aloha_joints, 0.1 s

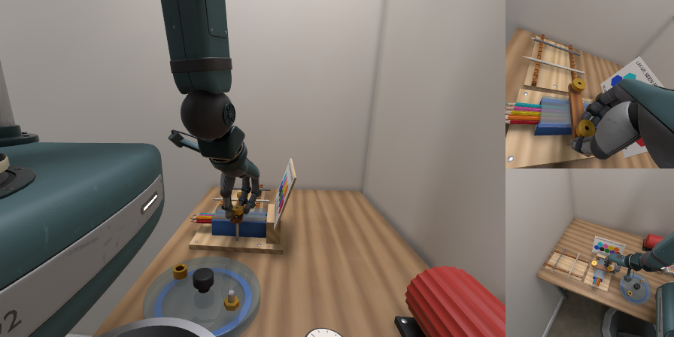R joints -67 31 141 -30 17, 200 392 968, -15 11 -98, 60 80 0, 26, tips 14 25 125, 21 66 126, 4 66 125. Torso joints 761. Base. Camera 256 -100 1184, -4 97 -25, 100 5 0
[-1.170, 0.542, 2.462, -0.531, 0.300, 0.28, 0.014, 0.025, 0.125, 0.021, 0.066, 0.126, 0.004, 0.066, 0.125, 0.761, 0.000, 0.000, 0.000]

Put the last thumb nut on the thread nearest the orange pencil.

[-1.170, 0.542, 2.461, -0.531, 0.301, 0.48, 0.015, 0.017, 0.125, 0.021, 0.077, 0.126, 0.004, 0.077, 0.125, 0.761, 0.000, 0.000, 0.000]
